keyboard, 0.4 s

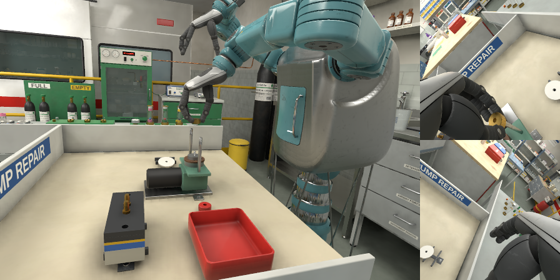R -36 -85 869, 0 100 0, -99 0 -12, 96, tips 15 -12 123, 21 106 124, 4 106 125. L -29 104 667, 0 100 0, 96 0 27, 16, tips 15 -32 124, 24 -63 125, 6 -63 125. Base. Camera 284, 2 24 97, 100 -6 0

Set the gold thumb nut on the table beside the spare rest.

L> a3 f54 w63 q1 x15
